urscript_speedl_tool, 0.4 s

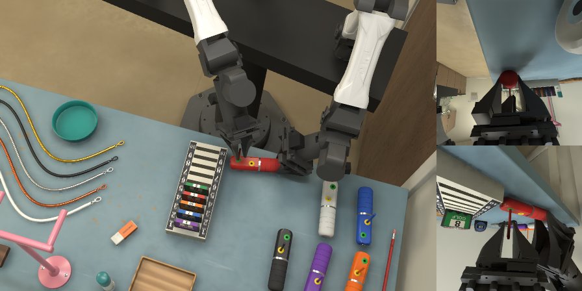R 86 1107 507, 26 66 -70, 93 1 36, 17. L 188 1148 499, -74 68 3, -4 0 -100, 34. Camera 1168, 3 90 43, 100 -3 0

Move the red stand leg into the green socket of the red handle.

speedl(in_tool([0.025, -0.002, -0.006, 0.00, 0.05, 0.00]), a=5) # right
rq_move(141) # right
speedl(in_tool([-0.002, -0.002, 0.001, 0.01, -0.02, 0.00]), a=5) # left
rq_move(45) # left
